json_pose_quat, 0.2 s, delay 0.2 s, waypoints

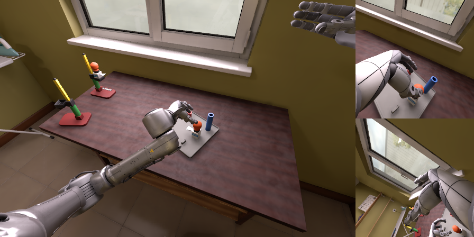R 535 -239 540, 12 99 8, 99 -12 -2, 104, tips 9 -10 133, 25 112 135, 7 113 135, -11 113 131. L 619 -12 149, 30 -71 -64, -92 -39 0, 58, tips 13 -14 134, 25 -88 135, 7 -88 135, -11 -44 71. Base. Camera 135 6 622, 69 7 -72, 9 -100 0
{"right": {"position": [0.535, -0.239, 0.540], "rotation": [0.493, -0.513, -0.444, -0.545], "gripper": 0.104, "thumb": [0.009, -0.010, 0.133], "index": [0.025, 0.112, 0.135], "middle": [0.007, 0.113, 0.135], "ring": [-0.011, 0.113, 0.131]}, "left": {"position": [0.619, -0.012, 0.149], "rotation": [0.234, 0.754, -0.501, 0.354], "gripper": 0.058, "thumb": [0.013, -0.014, 0.134], "index": [0.025, -0.088, 0.135], "middle": [0.007, -0.088, 0.135], "ring": [-0.011, -0.044, 0.071]}, "base": [0.000, 0.000, 0.000]}

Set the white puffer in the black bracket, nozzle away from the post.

{"left": {"position": [0.605, -0.007, 0.129], "rotation": [0.242, 0.750, -0.496, 0.366], "ring": [-0.011, -0.043, 0.070]}}
